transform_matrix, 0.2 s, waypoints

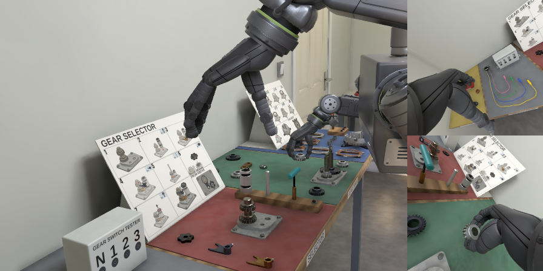R 277 -397 96, 1 0 -100, 96 27 1, 31, tips 13 18 104, 20 62 105, 5 62 105, -8 35 47, -18 35 43. L 346 449 397, 0 0 -100, -100 0 0, 81, tips 13 10 103, 18 -89 104, 3 -90 105, -11 -90 102, -24 -88 86. Base. Camera 249 941 514, 26 -93 -24, -97 -25 -6
right matrix: -0.267 0.964 0.012 0.277 0.964 0.267 -0.002 -0.397 -0.006 0.011 -1.000 0.096; gripper: 0.031; thumb: 0.013 0.018 0.104; index: 0.020 0.062 0.105; middle: 0.005 0.062 0.105; ring: -0.008 0.035 0.047; little: -0.018 0.035 0.043
left matrix: -0.001 -1.000 -0.001 0.346 -1.000 0.001 -0.002 0.449 0.002 0.001 -1.000 0.397; gripper: 0.081; thumb: 0.013 0.010 0.103; index: 0.018 -0.089 0.104; middle: 0.003 -0.090 0.105; ring: -0.011 -0.090 0.102; little: -0.024 -0.088 0.086
base: 0.000 0.000 0.000

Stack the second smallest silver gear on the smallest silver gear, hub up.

right matrix: -0.309 0.951 0.005 0.214 0.951 0.309 0.003 -0.417 0.002 0.006 -1.000 0.123; gripper: 0.017; thumb: 0.015 0.035 0.100; index: 0.019 0.053 0.103; middle: 0.005 0.054 0.103; little: -0.018 0.034 0.044
left matrix: -0.001 -1.000 0.000 0.346 -1.000 0.001 -0.002 0.450 0.002 0.000 -1.000 0.397
